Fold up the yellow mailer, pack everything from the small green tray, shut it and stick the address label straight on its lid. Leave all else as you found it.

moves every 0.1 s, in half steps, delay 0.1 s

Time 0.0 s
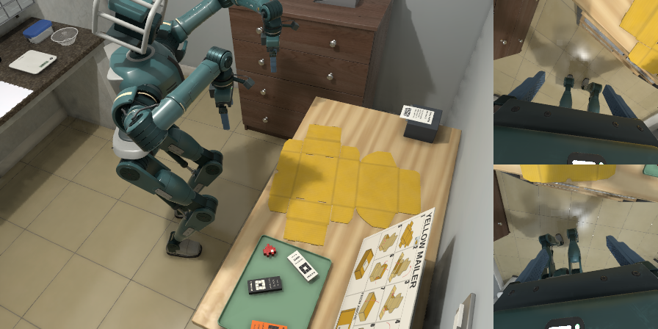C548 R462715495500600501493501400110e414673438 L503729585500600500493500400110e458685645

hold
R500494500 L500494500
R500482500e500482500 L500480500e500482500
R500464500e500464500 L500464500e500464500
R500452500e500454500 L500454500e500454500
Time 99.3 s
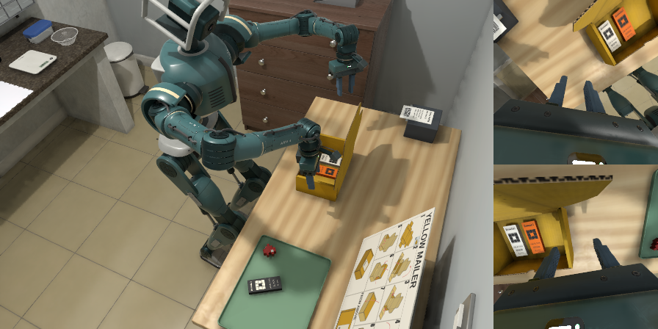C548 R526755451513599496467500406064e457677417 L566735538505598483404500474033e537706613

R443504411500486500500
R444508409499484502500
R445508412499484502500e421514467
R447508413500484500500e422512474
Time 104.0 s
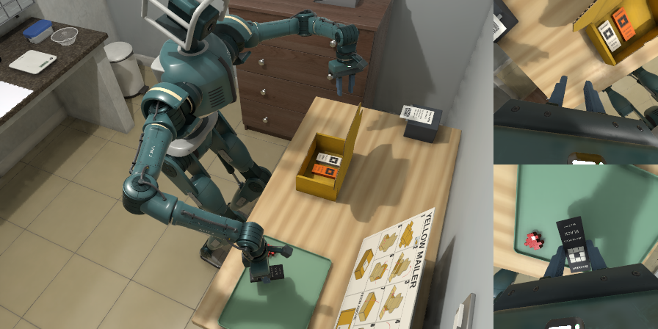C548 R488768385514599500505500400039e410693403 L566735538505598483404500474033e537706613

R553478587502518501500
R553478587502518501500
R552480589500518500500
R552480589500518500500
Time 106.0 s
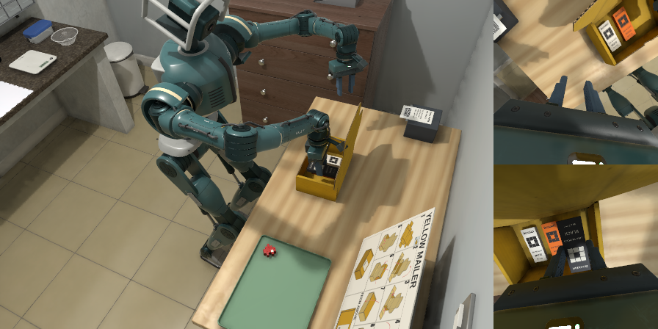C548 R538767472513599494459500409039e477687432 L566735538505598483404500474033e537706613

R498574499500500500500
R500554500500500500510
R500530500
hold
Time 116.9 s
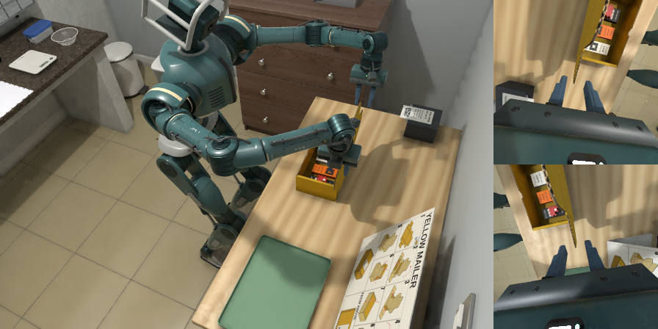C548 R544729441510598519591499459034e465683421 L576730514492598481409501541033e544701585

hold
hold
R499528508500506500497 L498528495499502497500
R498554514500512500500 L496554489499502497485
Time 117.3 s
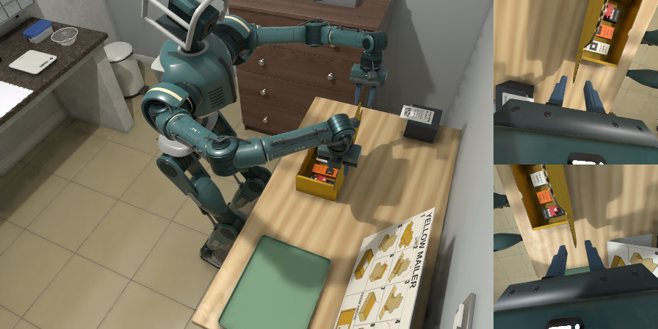C548 R544731442510598518591499458034e465684421 L576731514493598480409502541033e543702586

R500564515501510498484 L496564489500502500500
R503556512 L496556489e498522499
R501536507500502500500 L496534494e500508500
L499512497
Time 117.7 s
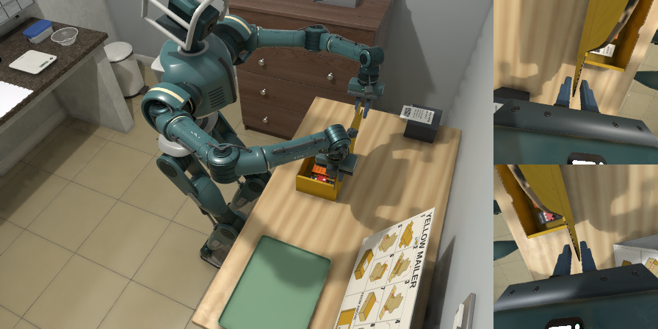C548 R544743444511598518588498453018e465689419 L575743512493598481409501542018e543707586

R500500500 L500500500
R500498500500500500482 L500500500500500500482
hold
hold
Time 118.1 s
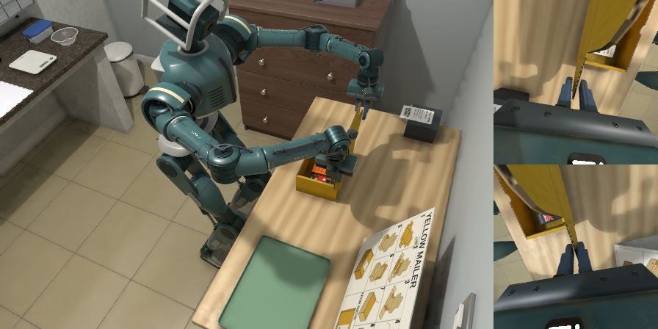C548 R544743444511598518588498453003e465689420 L575743512493598480409502542006e543707586

hold
hold
hold
R495500506500522500500e494492495 L492500503500480500500
R489500510500544500500e481484489 L483500503500458500500
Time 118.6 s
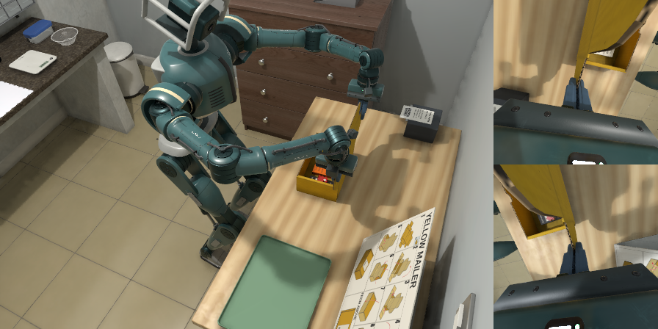C548 R544743445512598518587499451002e464689419 L575743512493598480409502540003e543707587

R485500515500552500500 L479500502500450500500
R486500516501552503500 L480500500501450503500
R487500518501552503500 L481500498501450503500
R489500519501554503500 L479500497501450503500
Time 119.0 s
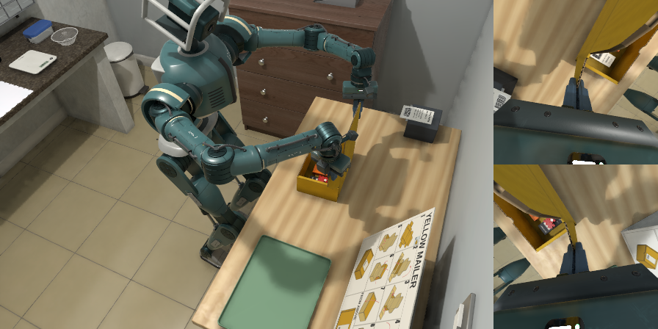C548 R541743447517598513563499422002e460686417 L571743513500598479400501505003e542709591

R491500520501554503500 L480498496501450503500
R493500521501552503500e506480507 L481498494502450501500
R495500522499552502500 L482500492502450501500
R497500523499552502500 L482500492502450501500
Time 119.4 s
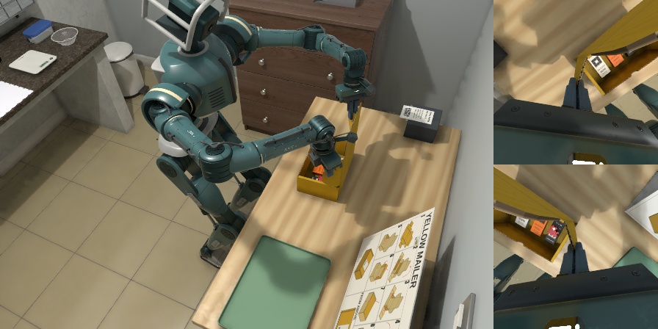C548 R539742451520598506528501404002e460683418 L567743512506598481405500468003e542710591

R499500522499554502500 L483500490502450501500
R502498521499554502500 L484498486502450501500
R504498521500552504500 L485498485502450501500
R505500522499552502500e524482524 L487498485502452501500e503494477
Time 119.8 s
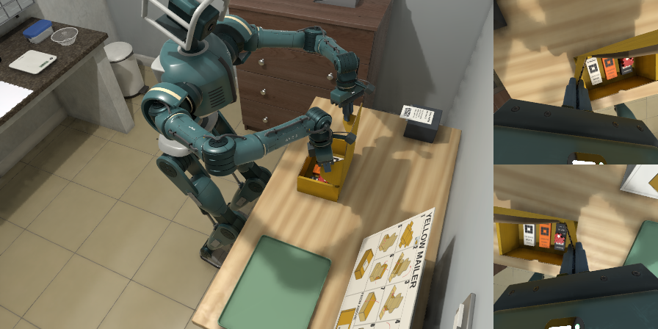C548 R539742456519598498488501401002e464680421 L564743510512598485424499435003e542711588

R504502521498550499500e520478524 L488498484502452501500
R498504519496544494500e512484516 L488498484502452501500
R484514517488526477500 L484504486498458495500
R469526517478508460500 L481508494494466489500
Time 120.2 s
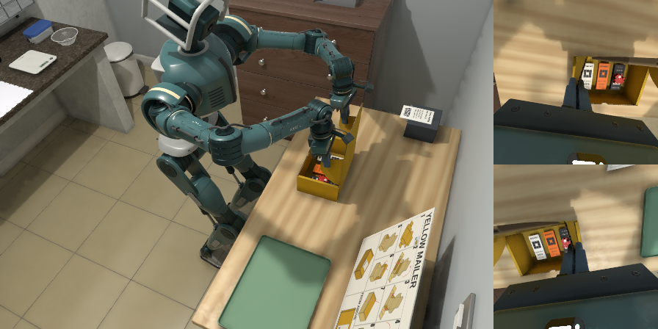C548 R539743460520598491454501411002e466677424 L561743506517598491452500412003e543710583

R461534518475500452500 L472514505488480477500
R462538516477498453500 L466520513482492466500
R468540514477498457500 L466526518480498461500
R473540512480500461500 L469528515480500461500
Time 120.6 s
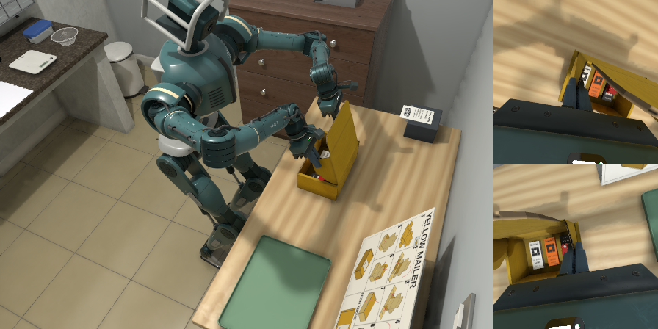C548 R532748464553581475454503411002e462677420 L555746508541590483463499407003e541716591

R483528508488500477500 L473530512480500461500
L475528511481502463510
L485516504487502475507
hold
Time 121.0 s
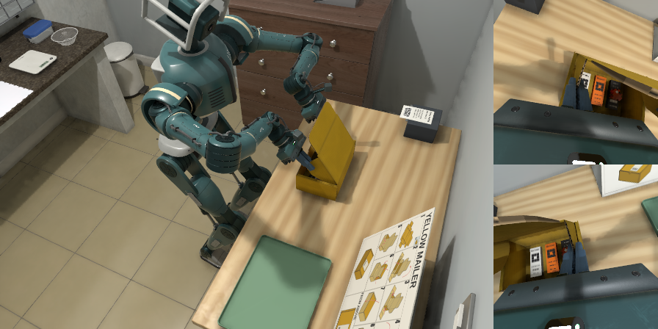C548 R530752465565570470455503411002e464681421 L549752510563572472462497407012e538722596

hold
L500502500500500500509
hold
hold
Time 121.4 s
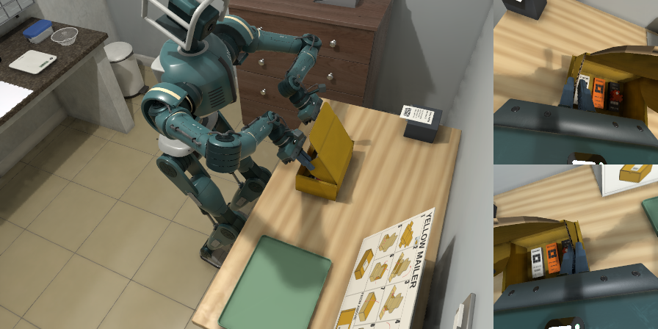C548 R530752465565570470455503411002e464681421 L549753510565571471462497407016e538722597

hold
L497498501
L482480507e505486498
L467460516498500504500
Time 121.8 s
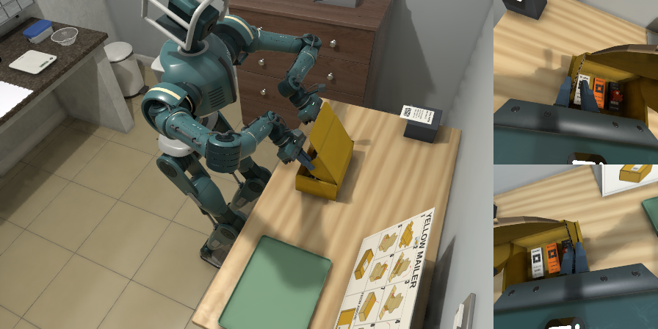C548 R530752465565570470455503411002e464681421 L549752511565571471462497407019e539721596

L466458527491498520503
L476468533480496539507
L489482539472496558500
L495486541465494570504
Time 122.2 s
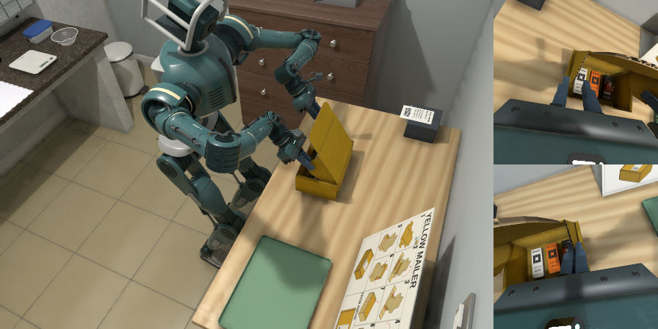C548 R530752465565570470455503411002e464681421 L542744517550579465466480408026e536718609

L497484540460494574500
L499480537460494574504
L504478526462494575500
L510476513462492575500
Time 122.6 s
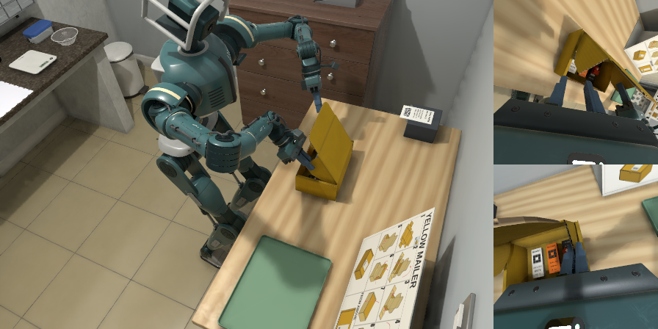C548 R530752465565570470455503411002e464681421 L541740525507581442491443418034e525716630

L516476498460492574500
L519476487460494574504
L522476479460494574500
L526474476460494574500
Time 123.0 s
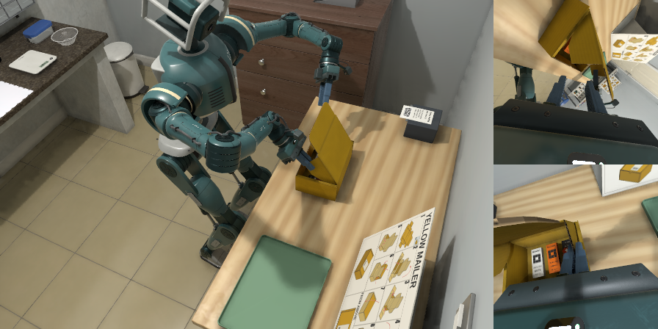C548 R530752465564570470455503411002e464681421 L545735524472555421532428439038e523721630

L528474477460494574500e501550468
L525474478462494571503e500550465
L516478470471496555500
L503486464482498536500
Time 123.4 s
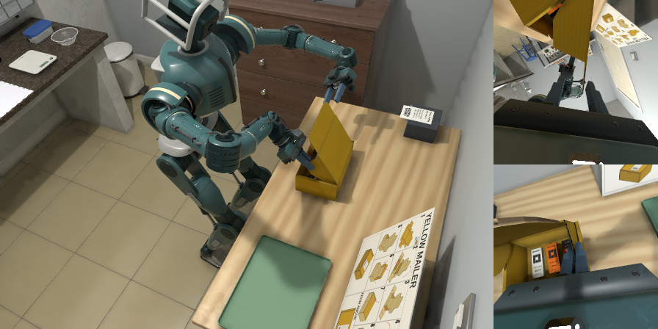C548 R530752465564570470455503411002e464681421 L551730520458511410570441461041e523732623

L497492472492498518500
Le495514491
hold
L500502500500500500500
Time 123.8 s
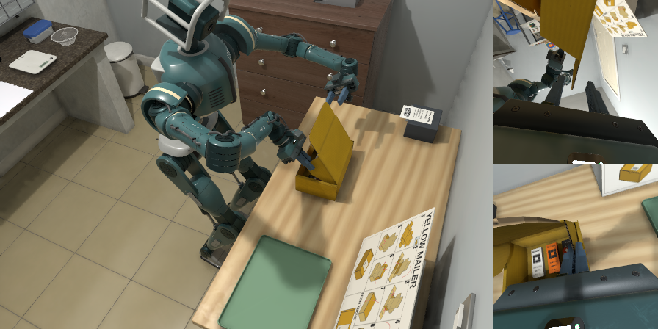C548 R530752465564570470455503411002e464681421 L551728515458500409577447464041e523735620

L497500497500500500493
L485500480499496502500e493516497
L471500463499490502480e486524496
L470500458e492518492
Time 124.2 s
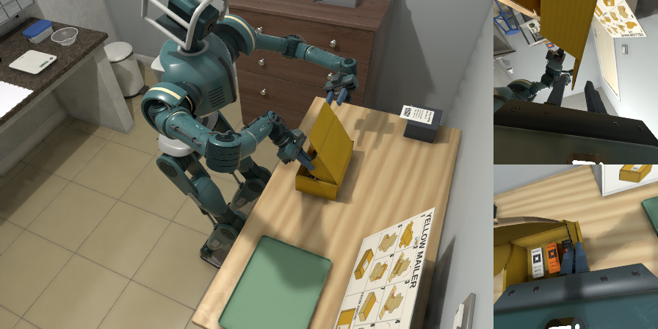C548 R530752465564570470455503411002e464681421 L549728512460500408578448466029e521738619

L479498464502496501500e500508489
L488500477
L497500492
hold
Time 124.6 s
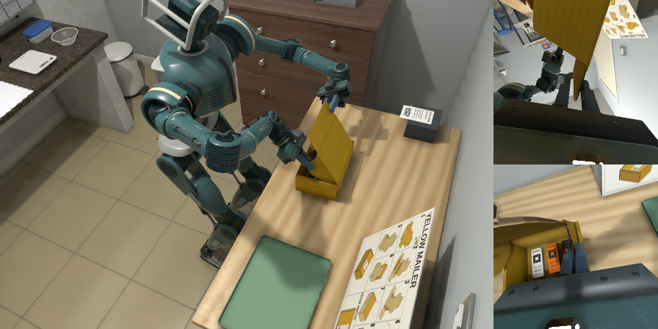C548 R530752465564570470455503411002e464681421 L545728506463500407580449468021e522739618

L502500501500500500480
hold
hold
hold
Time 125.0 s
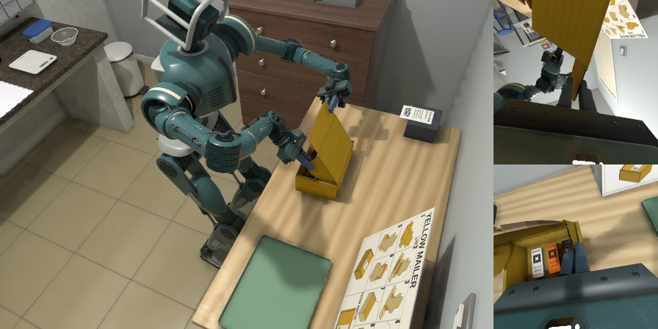C548 R529752465565570470455503411002e464681421 L545728506463500407580448469005e522739618

hold
R499502497501502503500
hold
hold
R501502498501502503510
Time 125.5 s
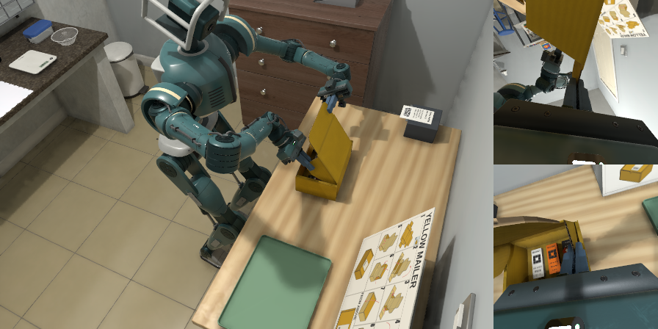C548 R529752465565570470455503411002e464681421 L545727506463500407579448468002e522739617

R501502498501502503507
R500502500
hold
R499500502499500502509 L500504500
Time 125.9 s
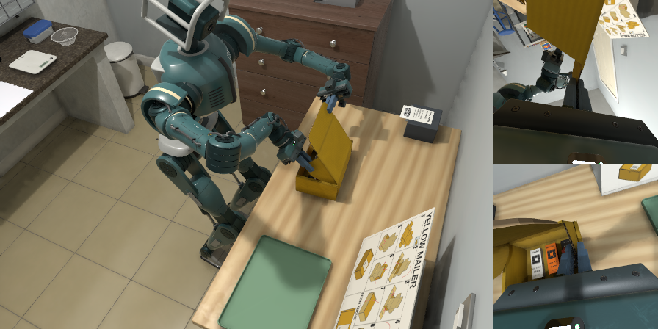C548 R529753465564570470454503411009e464681421 L545728506463500407579448468002e522739618

hold
R502500501500500500500
hold
R489488504e496484500
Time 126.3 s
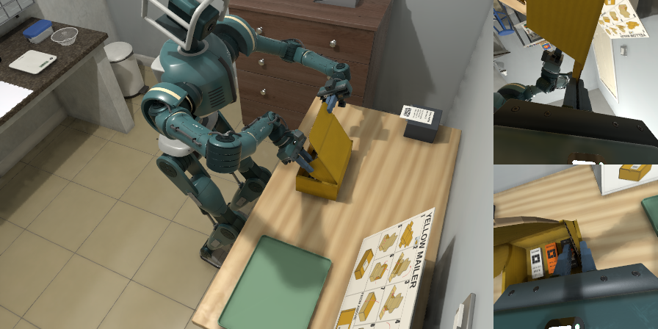C548 R529753465564571470455503411018e464681421 L545728506463500407579448468002e522739618

R471468511
R465458511498492504505
R470462500497480512500
R479470488495466517509 L495508502494498489500
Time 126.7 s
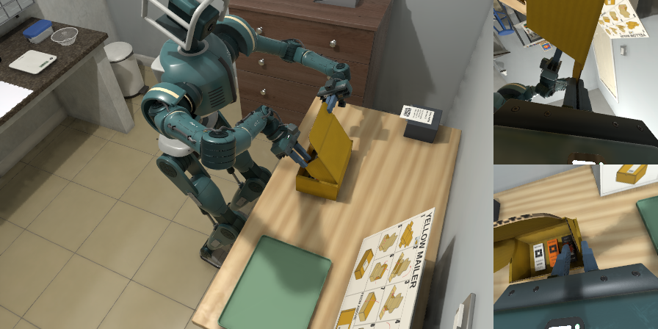C548 R523745466563573473461500408023e459675419 L545728506463500407579448468002e522739618

R487476481492456523500 L487516505485500465500
R488480477490452526507e434468477 L481522509479500449500
R489480475490452526500e439470484 L479526508476500446500
R491478476490450526508 L480526506475500443500
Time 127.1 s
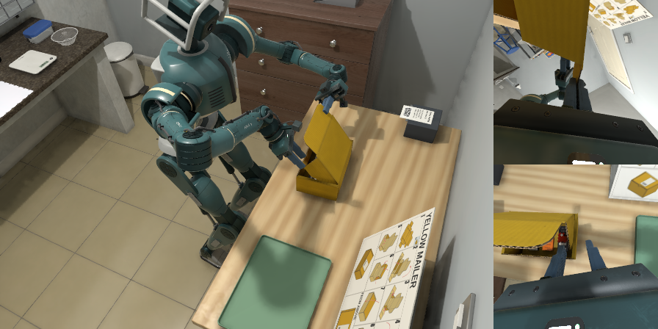C548 R520740462556582489495490401038e445668414 L541731508463500407558422477002e517743619

R494480480490450526500 L482526505476500441500
R499480487490450526510 L484524506476500441500
R502482496490448526500 L486526507476500441500
R508482508490448526513 L487526505476500441500
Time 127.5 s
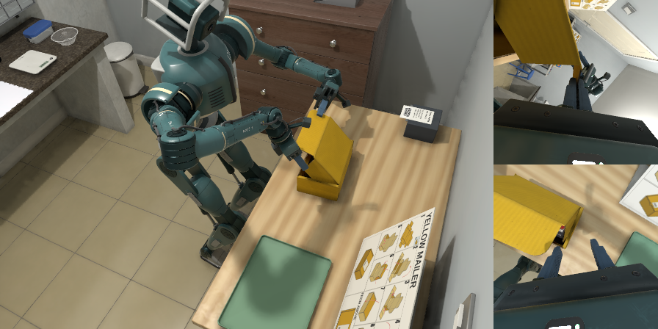C548 R520735459541591501534486407056e440666413 L537736509464500407520402492002e512749619

R514484517490450526500 L489528504476500441500e478522495
R521484527490450526516 L492528503478500442500
R525484533490450526500 L495526502478500442500
R528484536490450526517 L497526501478500442500
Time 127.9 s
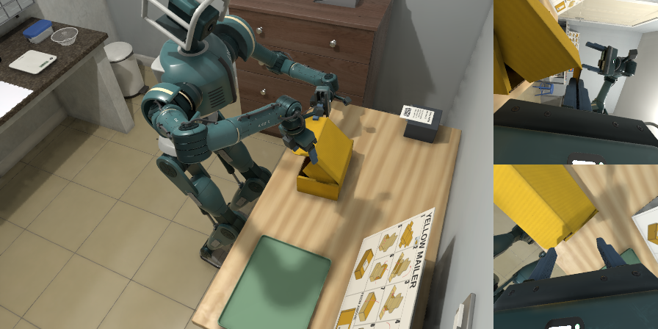C548 R523732464521598506568490427080e451665419 L535742510464500407477403509002e507754617

R529484539490450526500e575494553 L497526501478500442500
R533490550491452525515e579496564 L498528499478500442500
R539498565492456523500e585506575 L501526498478500442500
R542512578495466517503e582514580 L501520498484500453500
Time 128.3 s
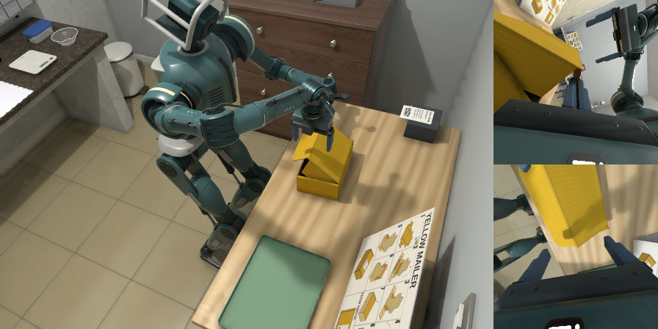C548 R530729475500600504590502456104e469665432 L535748510463499407440424525002e502759613

R540524588496482509500 L500510500491500476500
R533542583497496501497 L500504500499500493500
R527560571
R516572547501500498493e531534534
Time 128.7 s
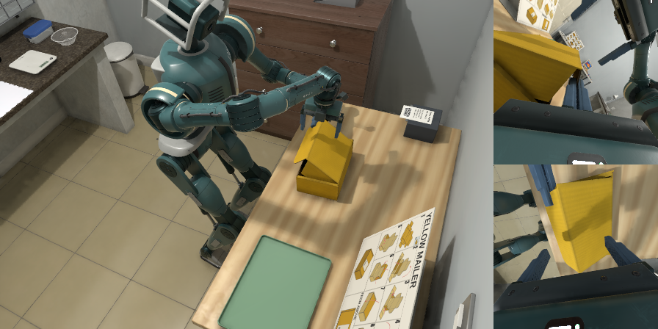C548 R538738493495600501593505463102e482671447 L535749510463499407433431528002e502760612

R505574522e518530514
R500556504
R498526499
hold
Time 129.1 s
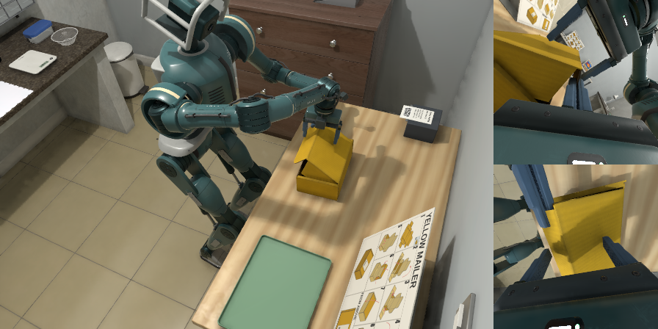C548 R538750496495600502593505464098e484676449 L535749510463499407433431528002e502760612

hold
hold
hold
R501508498502504501490
R503516497501506503500 L500500500501500498510
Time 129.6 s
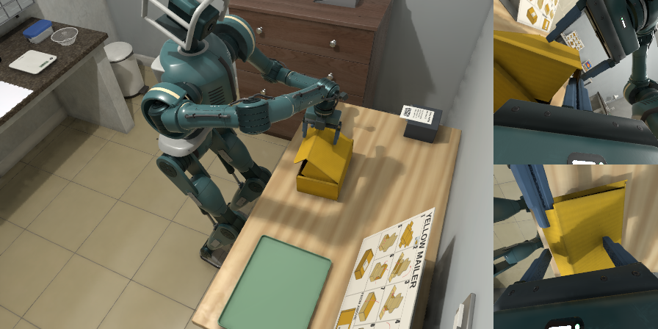C548 R538750496496600502593505463092e484676449 L535749510463499407433431527002e502760612

R503514497 L502502501503500503508
R500508500 L503502499505502509518
R500504500500502500500 L504502500507504510500
L506502505507504510500
